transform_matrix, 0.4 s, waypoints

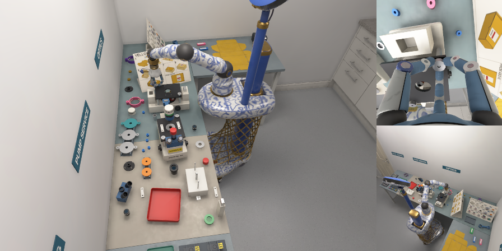R 509 -146 959, 0 0 -100, -62 -79 0, 20, tips 0 -18 146, 16 8 146, -15 9 146. Base. Camera 469 1276 2093, -9 -66 -75, -99 13 0
matrix: 0.787 -0.617 -0.002 0.509 -0.617 -0.787 0.003 -0.146 -0.004 -0.001 -1.000 0.959; gripper: 0.020; thumb: 0.000 -0.018 0.146; index: 0.016 0.008 0.146; middle: -0.015 0.009 0.146
base: 0.000 0.000 0.000

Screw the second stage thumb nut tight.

matrix: -0.041 -0.999 -0.003 0.508 -0.999 0.041 0.001 -0.146 -0.001 0.003 -1.000 0.960; gripper: 0.005; thumb: 0.000 0.003 0.134; index: -0.011 -0.006 0.127; middle: 0.011 -0.008 0.127
